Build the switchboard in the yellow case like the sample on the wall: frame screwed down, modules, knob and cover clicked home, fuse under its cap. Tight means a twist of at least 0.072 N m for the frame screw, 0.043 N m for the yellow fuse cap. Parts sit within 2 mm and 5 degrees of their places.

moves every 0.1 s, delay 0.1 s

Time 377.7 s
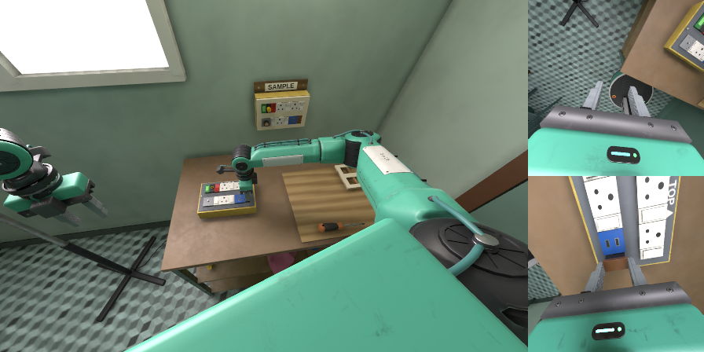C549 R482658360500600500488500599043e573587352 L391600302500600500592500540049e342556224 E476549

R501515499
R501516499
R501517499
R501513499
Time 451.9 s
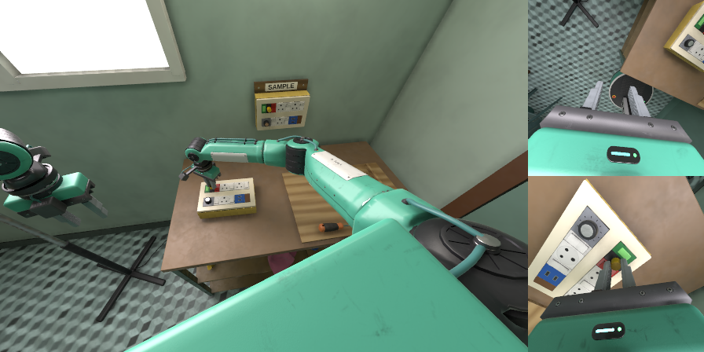C549 R440659373500600500416500554018e530590349 L392600302500600500592500540049e343556224 E476549

R501499499500551500500e496506496
R501499499500551501500
R500499499500551501500
R500499499500551501500
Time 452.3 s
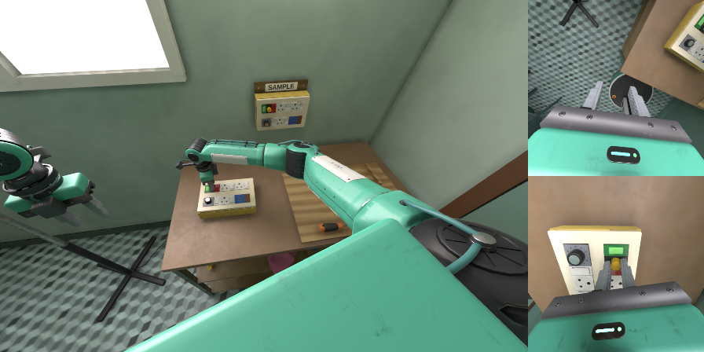C549 R440659373500600500488500599018e530595347 L392600302500600500592500540049e343556224 E476549

R500499499500551501500e497507496
R500499499500550501500
R500499499500550501500
R500499499500551501500
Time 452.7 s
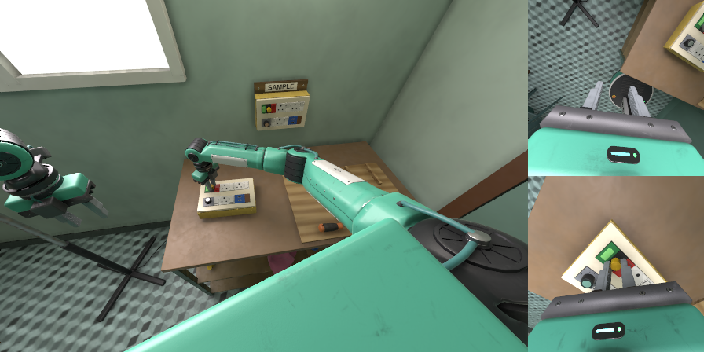C549 R440660372500600500562500579018e529599345 L392600302500600500592500540049e343556224 E476549

R500499500500551501500e496507496
R501499500500551500500
R501499500500551500500
R501499500500551501500
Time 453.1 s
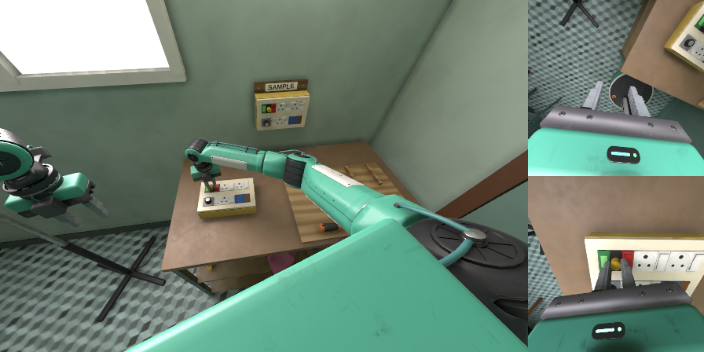C549 R440659372500600500598500521018e529601344 L392600302500600500592500540049e343556224 E476549

R501499500501551501500e496509494
R501499500500550500500
R501499500500550500500
R501499499501551500500e495509493
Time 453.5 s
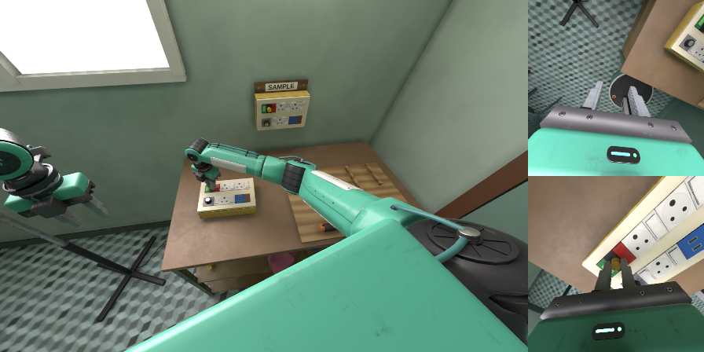C549 R440659372500600499584500446018e528606341 L392600302500600500592500540049e343556224 E476549

R501499499501551500500
R501499499500547501510
R501499499500529501509
R501499499500509500500
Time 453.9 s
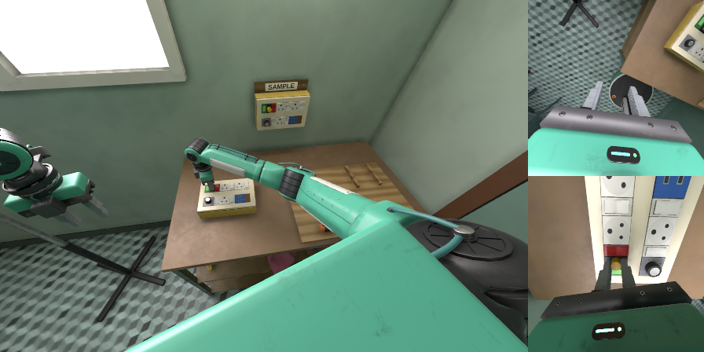C549 R440659372500600500519500402028e526611337 L392600302500600500592500540049e343556224 E476549

hold
R501499499500496500500
R502499499500479500500
R502499500500460500500e502489508
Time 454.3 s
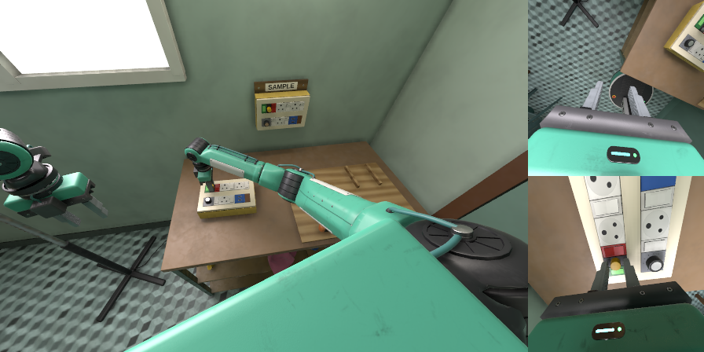C549 R440659372500600500522500402027e526610337 L392600302500600500592500540049e343556224 E476549

R501499500500451500500
R502499500500450500500
R502499499500450500500e502488508
R501499499499450501500
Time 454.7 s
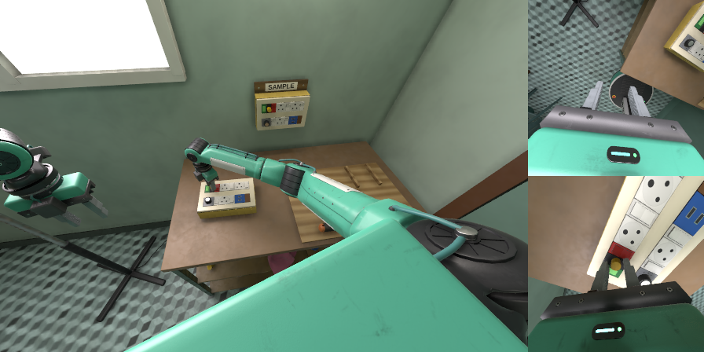C549 R440659373500600500582500443027e528605341 L392600302500600500592500540049e343556224 E476549

R501498500499450500500
R502499500500451500500
R502499499500450500500
R502498499500450500500e500488506
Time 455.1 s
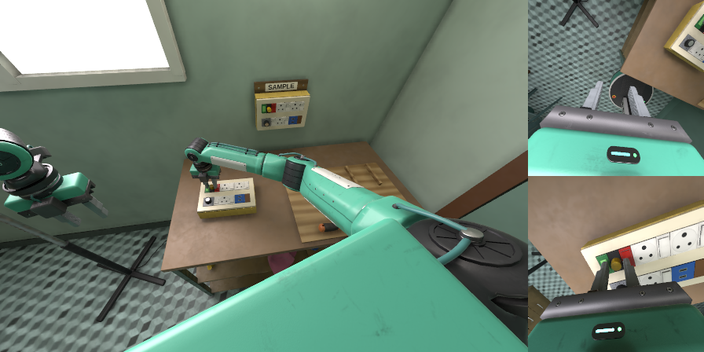C549 R440660372500600500600500506027e529602343 L392600302500600500592500540049e343556224 E476549

R501498499500450500500
R501499500500450500500
R501500499499451500500
R501499499500450500500
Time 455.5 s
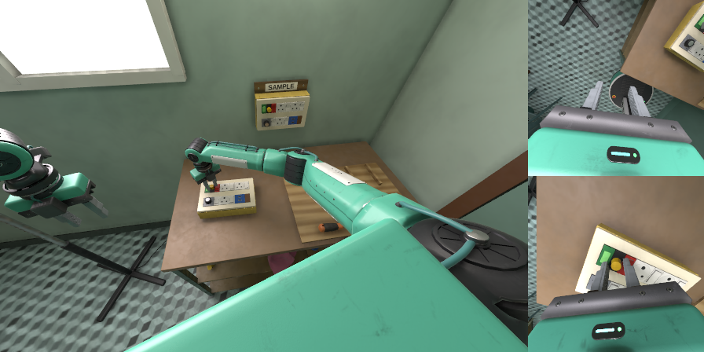C549 R440660372500600500567500574027e529598346 L392600302500600500592500540049e343556224 E476549

R501498500500450500500e500489504
R502499500500450500500
R502499500500450500500
R501499500500453500500
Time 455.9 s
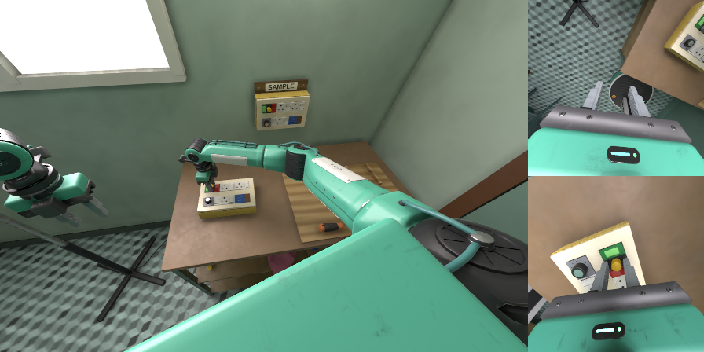C549 R440660373500600500486500599027e530594348 L392600302500600500592500540049e343556224 E476549

R501499499500471500500
hold
R501498500500499500500
R501498500500500500495
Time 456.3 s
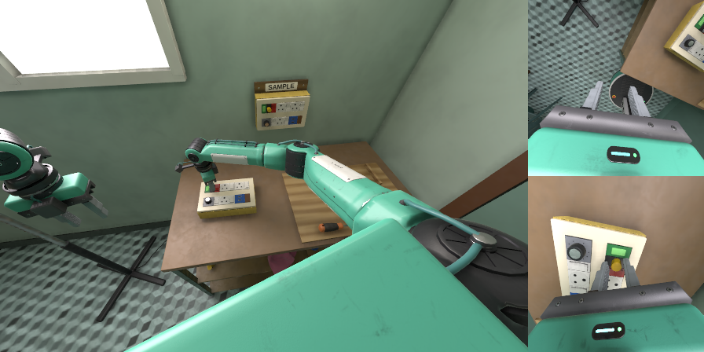C549 R440660372500600500452500588027e529593348 L392600302500600500592500540049e343556224 E476549

R501499499
R502499499500500500495
hold
R502499500500501500495
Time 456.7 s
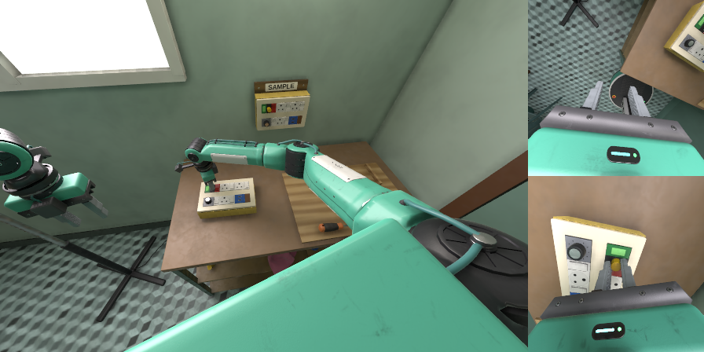C549 R440659372501600500452500588018e530593348 L392600302500600500592500540049e343556224 E476549

hold
R502499500500500500495
R501499500500500500504
hold
hold
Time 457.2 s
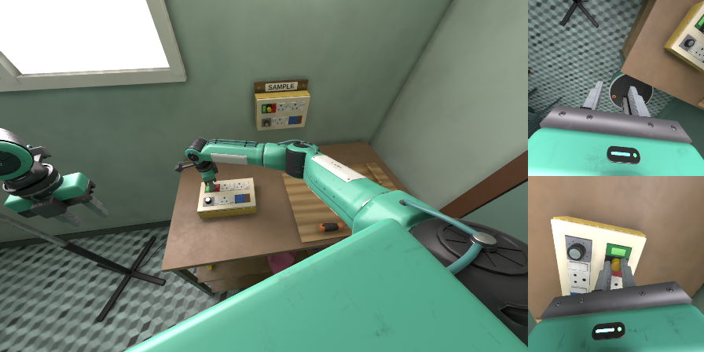C549 R440659373501600500453501588018e529593348 L392600302500600500592500540049e343556224 E476549

R502499499500521501500e498501500
R502499499500542501500
R502499499500548500500
R502499499500548500500
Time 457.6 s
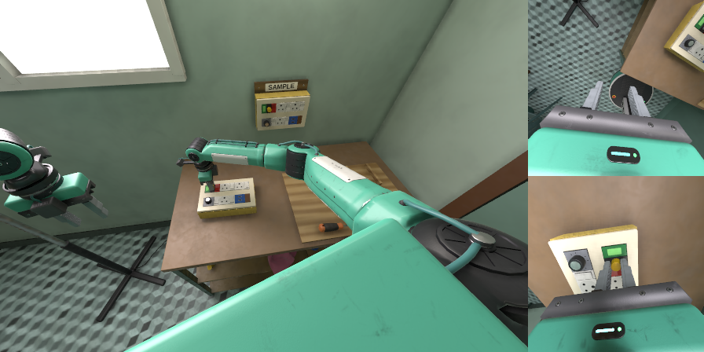C549 R440659372500600500502500600018e530595347 L392600302500600500592500540049e343556224 E476549

R501499499500549500500
R501499499500549500500e496506496
R501499499500549500500
R501499499500549500500
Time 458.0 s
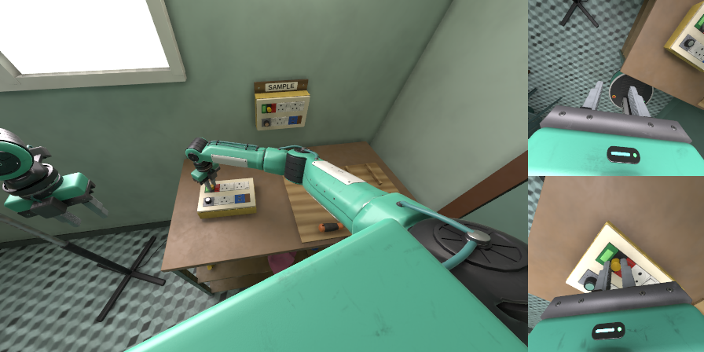C549 R440660373500600500563500578018e530597346 L392600302500600500592500540049e343556224 E476549

R501499499500549500500
R501499499500549500500e497507495
R501499499500549500500
R501499499500549500500
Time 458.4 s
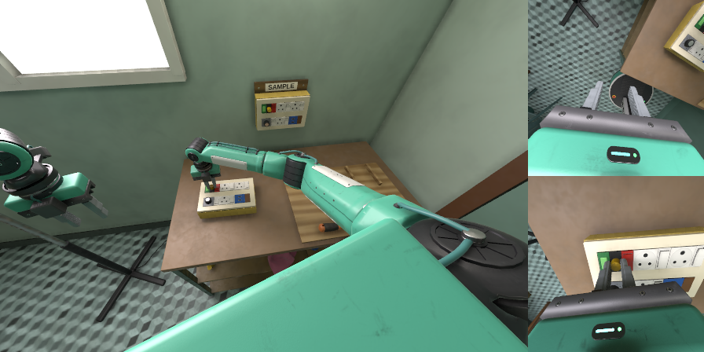C549 R440659373500600500600500505018e529602343 L392600302500600500592500540049e343556224 E476549

R501499498500550501500
R501499499500550501504e496508494
R501499500500549500500
R501499500500550500500
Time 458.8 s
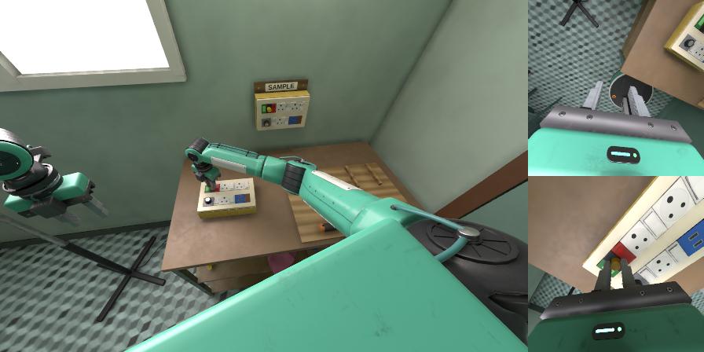C549 R440660372500600500582500442018e528606341 L392600302500600500592500540049e343556224 E476549

R501499499501550500500
R501499499501546500500e495507494
R501499499500528500500
R502500499500510500500
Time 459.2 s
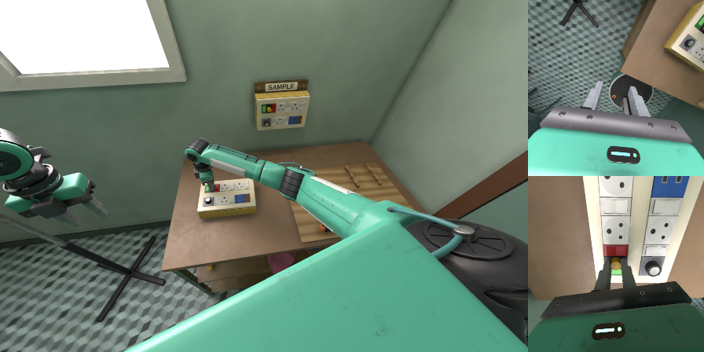C549 R440659373500600500524500403019e527610338 L392600302500600500592500540049e343556224 E476549

R502500499500502500500
hold
R502500499500500500510
R502500499500500500509
hold
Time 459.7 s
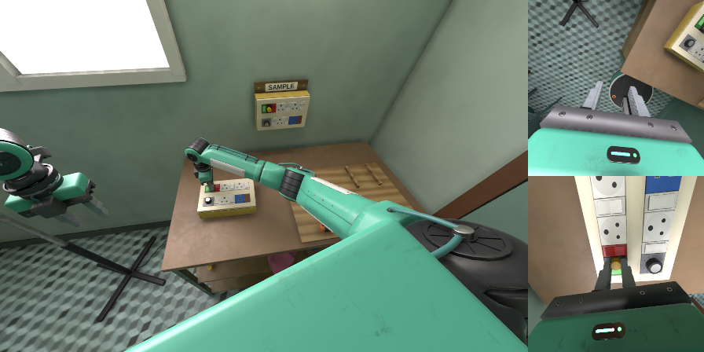C549 R440660372500600500522500402027e527610338 L392600302500600500592500540049e343556224 E476549

R501498500
R501498500500496500500
R501498499500478500500
R501499499500460500500
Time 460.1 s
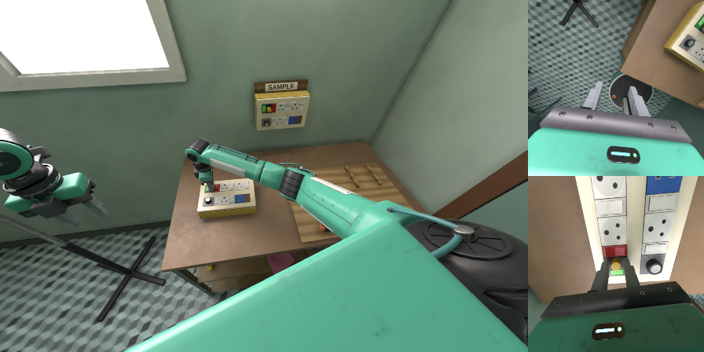C549 R440660372500600500529500404027e527609338 L392600302500600500592500540049e343556224 E476549

R501499500500452500500
R502499500500451500500e501488508
R501498499500451500500
R501499499499450500500
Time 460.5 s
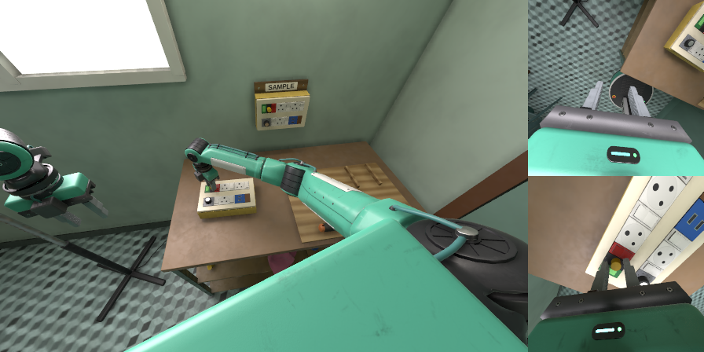C549 R440660373500600500580500440027e528606341 L392600302500600500592500540049e343556224 E476549

R502499500499450500500
R502499500500451500500e501488507
R501499499500450500500
R501498499500450500500
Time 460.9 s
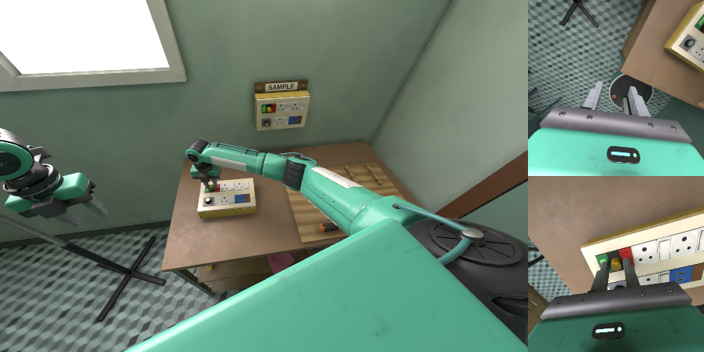C549 R440660372500600500599500512027e529602344 L392600302500600500592500540049e343556224 E476549

R501498499499451500500
R502499500499451500500
R501499500500450500500e498490504
R501499500500454500500
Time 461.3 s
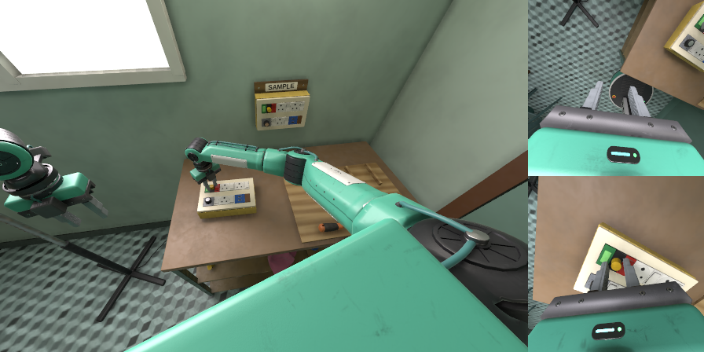C549 R440660372501600500555500584027e529597346 L392600302500600500592500540049e343556224 E476549

R502499499500472500500
R502499499
R501499500500499501500
R501499500500500501495
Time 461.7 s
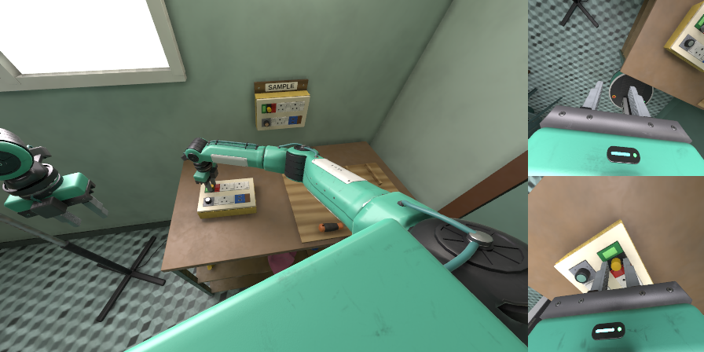C549 R440659372500600500523500597027e530596347 L392600302500600500592500540049e343556224 E476549

R502499499500500500500
R501499499500500500495
R501499499500500500495
hold
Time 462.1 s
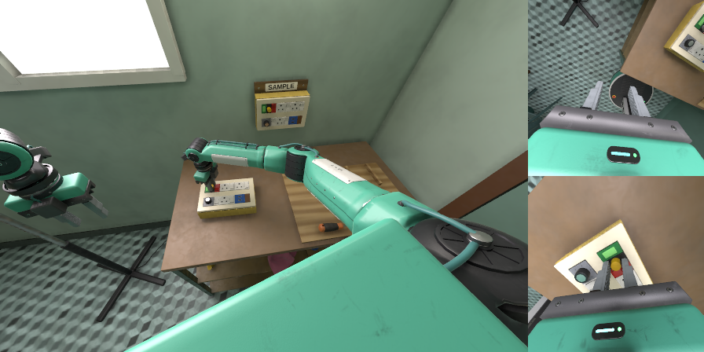C549 R440660373500600500523500597022e530596347 L392600302500600500592500540049e343556224 E476549

R501499499500500500495
hold
R501499499500500500495
R501499499500500500504
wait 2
R501499499500521500500
R501499499500542500500e498504497
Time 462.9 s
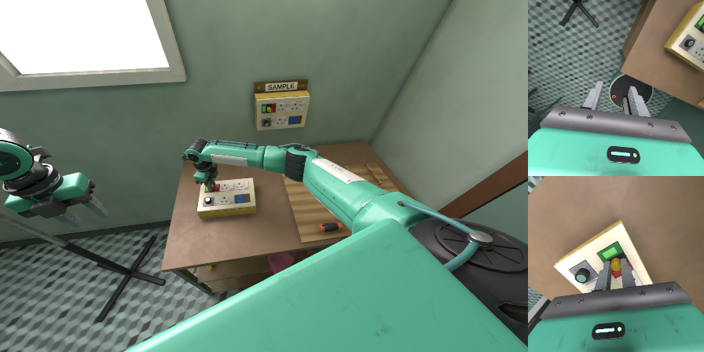C549 R440660372500600500523500597018e529596347 L392600302500600500592500540049e343556224 E476549

R502499499500548500500
R502499499500549501500
R501499499500549501504
R501499499500549500500
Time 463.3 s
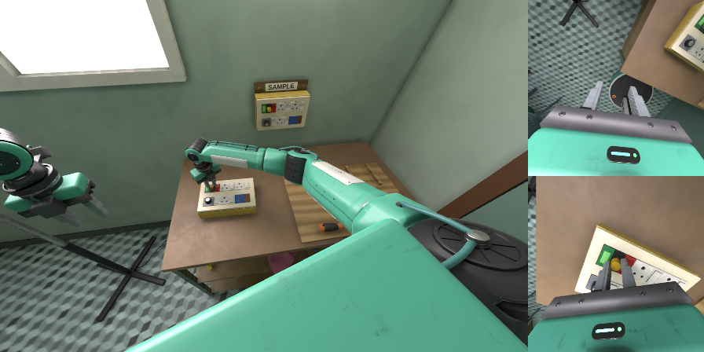C549 R440659372500600500585500553019e529600345 L392600302500600500592500540049e343556224 E476549

R501499499500548500500
R501499500500549501500e496507495
R501499499500549501500
R501499499500549500500
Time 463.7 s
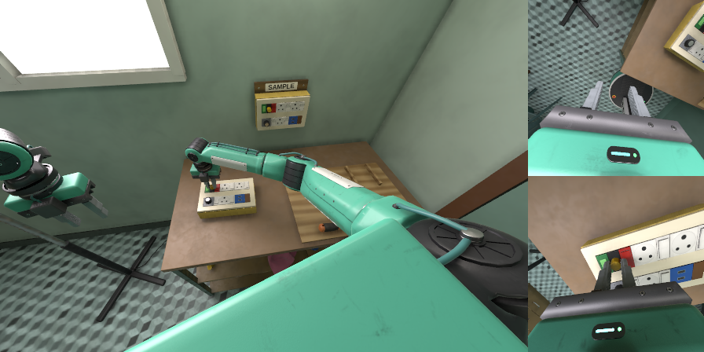C549 R440660372500600500600500491019e529603343 L392600302500600500592500540049e343556224 E476549

R501499499500549500500
R501499500500549500500e495508494
R501500500500549500500
R501500499501545500500
